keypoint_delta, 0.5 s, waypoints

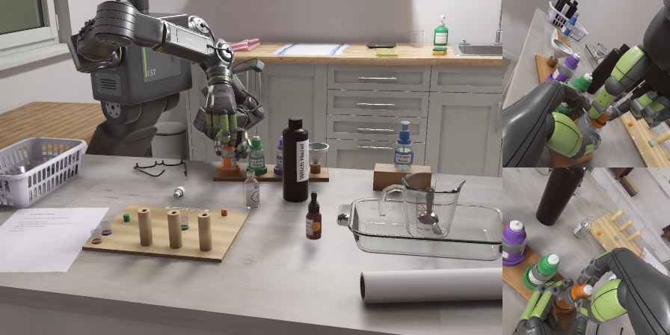R -68 413 1428, 0 100 0, 8 0 -100, 18, tips 15 30 124, 24 61 125, 6 65 125, -10 43 56, -22 42 51. L -69 448 1431, -17 25 -95, -98 0 18, 32, tips 16 -23 124, 24 -70 125, 6 -70 125, -10 -43 56, -22 -42 51. Base. Camera 512, -1 32 95, 100 3 0

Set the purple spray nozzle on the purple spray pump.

R500493500498499518501499481t500490500i500512500m501508500r500498507l500498505 L501499500513501498484501503t504477494i499512497m500510497r500500500l500500500 B500500500
